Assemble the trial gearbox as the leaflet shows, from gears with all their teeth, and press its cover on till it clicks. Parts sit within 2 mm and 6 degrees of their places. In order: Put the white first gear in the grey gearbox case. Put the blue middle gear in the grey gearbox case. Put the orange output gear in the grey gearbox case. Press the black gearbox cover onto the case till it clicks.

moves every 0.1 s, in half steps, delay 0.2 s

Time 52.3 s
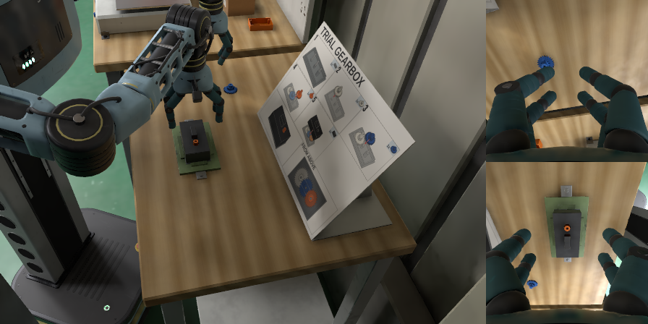C547 R476656426500600500403500478088t519448631i519552631m481552631r481448631e441612359 L483661493500600500400500500030t519523631i519477631m481478631r481523631e431612547

hold
hold
hold
hold
hold
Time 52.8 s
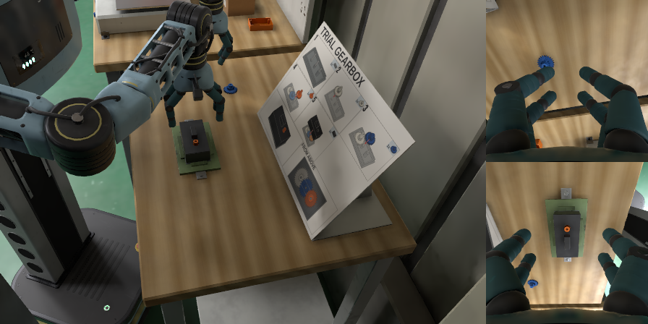C547 R477655425500600500403499478088t519448631i519552631m481552631r481448631e442611358 L483661493500600500400500500030t519523631i519477631m481478631r481523631e431612547

hold
hold
hold
hold
hold
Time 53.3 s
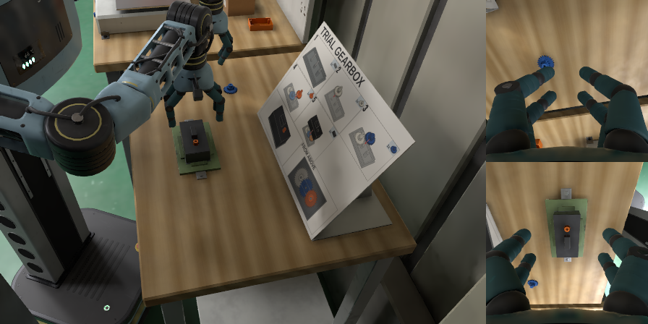C547 R477655425500600499403499478088t519448631i519552631m481552631r481448631e442611358 L483661493500600500400500500030t519523631i519477631m481478631r481523631e431612547

done
